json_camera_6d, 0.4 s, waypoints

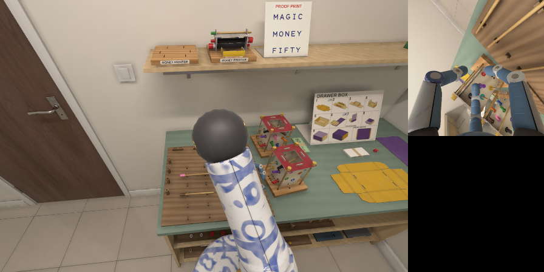R 230 193 723, 71 59 38, -14 -40 90, 37, tips 0 -26 146, 23 13 146, -23 13 147. Base. Head -2 43. Camera 1562, 0 -73 -68
{"arm": {"position": [0.230, 0.193, 0.723], "rotation": [-0.685, 0.700, 0.201, -0.144, -0.401, 0.905], "gripper": 0.037, "thumb": [0.000, -0.026, 0.146], "index": [0.023, 0.013, 0.146], "middle": [-0.023, 0.013, 0.147]}, "base": [0.000, 0.000, 0.000], "head": [-0.029, 0.753]}

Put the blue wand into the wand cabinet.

{"arm": {"position": [0.167, 0.228, 0.725], "rotation": [-0.761, 0.207, 0.615, 0.365, -0.647, 0.670], "gripper": 0.037, "thumb": [0.000, -0.026, 0.146], "index": [0.023, 0.013, 0.146], "middle": [-0.023, 0.013, 0.147]}, "base": [0.000, 0.000, 0.000], "head": [-0.030, 0.753]}
